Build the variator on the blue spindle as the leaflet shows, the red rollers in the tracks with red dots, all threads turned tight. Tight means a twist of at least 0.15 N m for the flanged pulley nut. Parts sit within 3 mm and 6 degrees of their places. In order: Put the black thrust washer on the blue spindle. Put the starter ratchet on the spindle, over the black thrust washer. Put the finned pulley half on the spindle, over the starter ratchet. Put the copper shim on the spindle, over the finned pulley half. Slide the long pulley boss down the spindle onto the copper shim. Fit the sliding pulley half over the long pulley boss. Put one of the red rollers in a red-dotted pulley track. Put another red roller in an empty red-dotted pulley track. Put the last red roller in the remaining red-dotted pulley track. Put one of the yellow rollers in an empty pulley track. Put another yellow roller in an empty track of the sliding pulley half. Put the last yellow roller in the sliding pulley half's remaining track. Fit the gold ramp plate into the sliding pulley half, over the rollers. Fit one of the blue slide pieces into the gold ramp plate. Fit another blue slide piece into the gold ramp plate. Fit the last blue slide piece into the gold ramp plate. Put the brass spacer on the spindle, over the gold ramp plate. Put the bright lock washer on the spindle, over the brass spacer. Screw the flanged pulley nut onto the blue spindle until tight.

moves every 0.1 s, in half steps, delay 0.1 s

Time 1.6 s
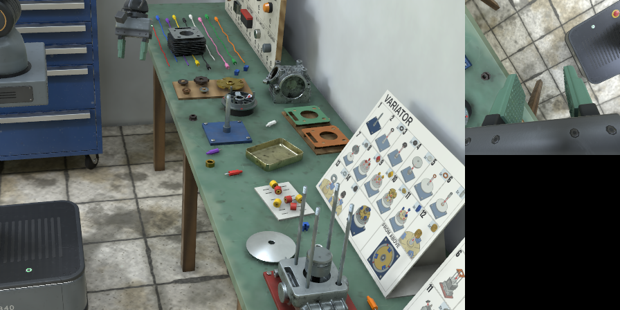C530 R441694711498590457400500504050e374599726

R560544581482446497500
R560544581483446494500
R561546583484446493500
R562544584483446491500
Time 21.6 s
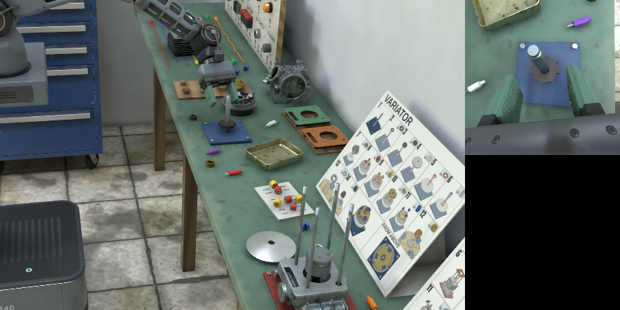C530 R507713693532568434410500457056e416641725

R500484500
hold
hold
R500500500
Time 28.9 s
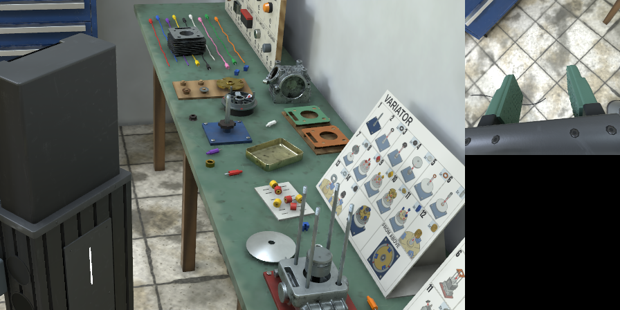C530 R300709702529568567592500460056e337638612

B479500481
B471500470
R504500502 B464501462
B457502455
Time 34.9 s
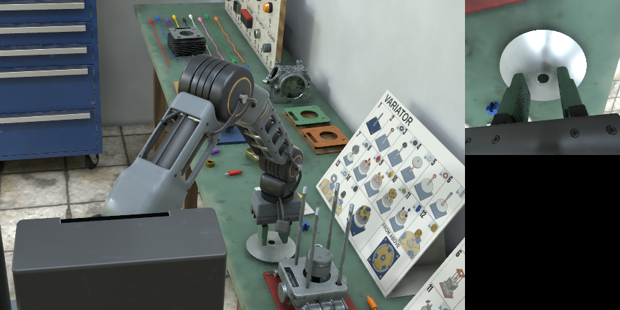C530 R536730556500600500403500475036e502621508

R500508500
R497502499
R481502495
R464502491
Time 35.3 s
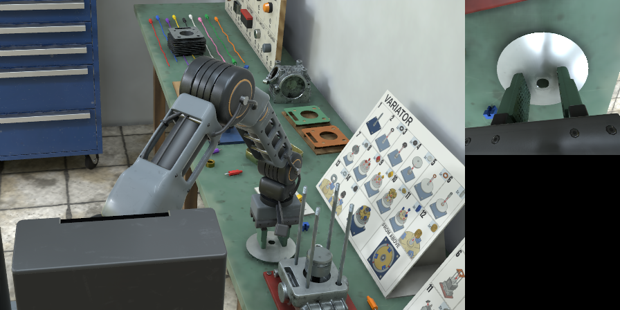C530 R535732556500600500403500475036e502622509

R453504488
R452504489
R451502487
R451502487
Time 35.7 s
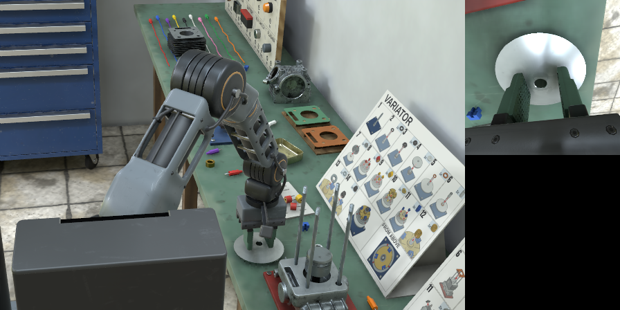C530 R527732554501600500403501475036e498618508

R456502489
R462502490
R478502494
R492502498
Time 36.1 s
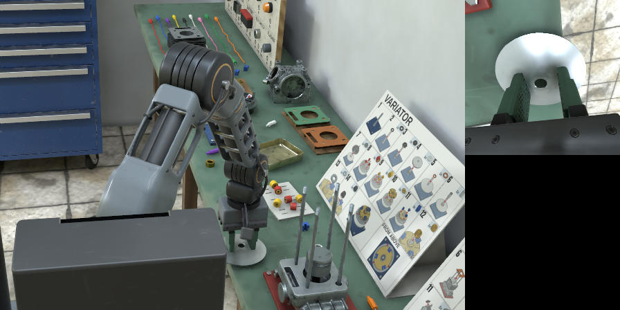C530 R517732552501600500403501475036e493615507

hold
hold
R497484499500500500500
R495466503501500495500
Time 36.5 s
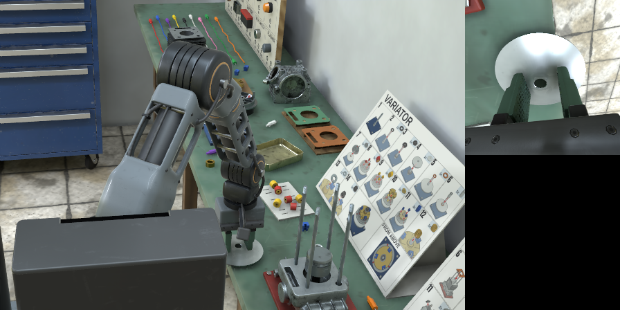C530 R517732552500600500403500475036e493615507

R489456509506500478500
R481452516508500463500
R475448520509500453500
R471444522512500449500
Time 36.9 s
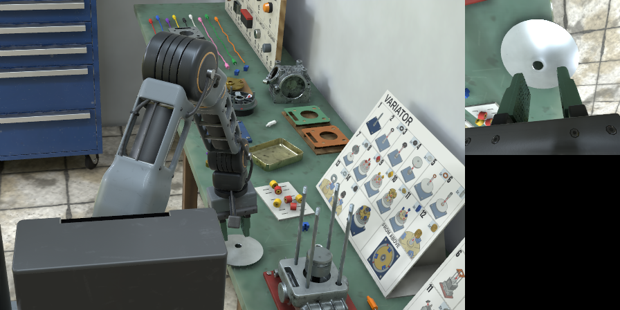C530 R514723553516599504404517476036e486609503

R471444522514500445500
R471450517513500443500
R473482497513500443500
R473518474514500445500
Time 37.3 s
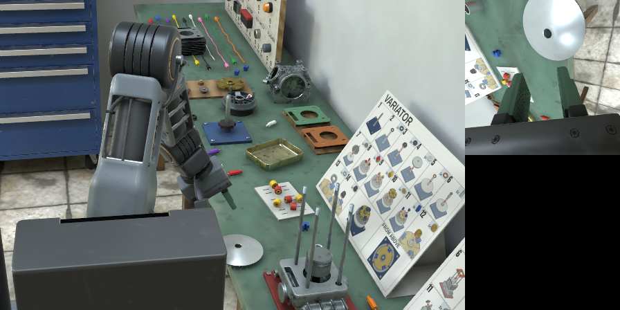C530 R507711557554583513419555479036e473604499

R473546455513500448500
R473560446513500451500
R474564445514500450500
R479562452513500448500
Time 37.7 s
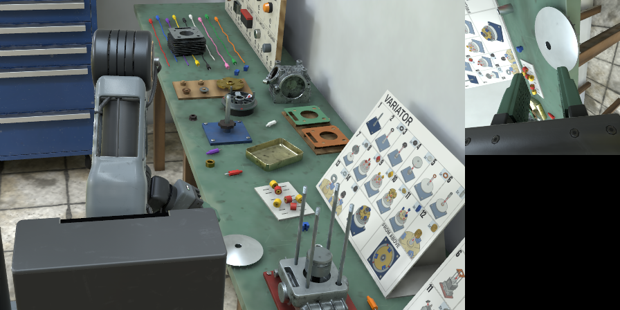C530 R501719549582554520448584486036e463613511

R493554481513500448500
R512544512513500448500
R522534524509500457500
R526522524508500470500
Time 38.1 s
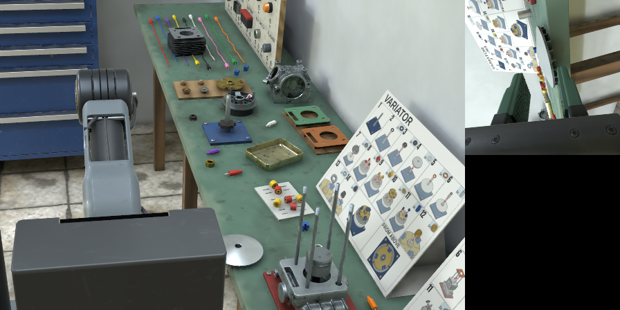C530 R500731545596516524485599497036e453640529

R529512518504500484500
R533504513
R533500508
R530500508
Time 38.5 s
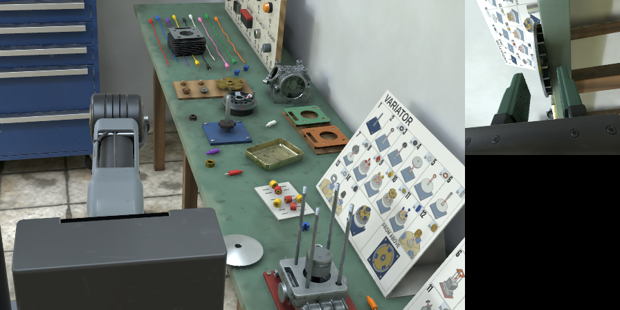C530 R506734549597500524500600500036e458651534

R519500505
hold
hold
hold
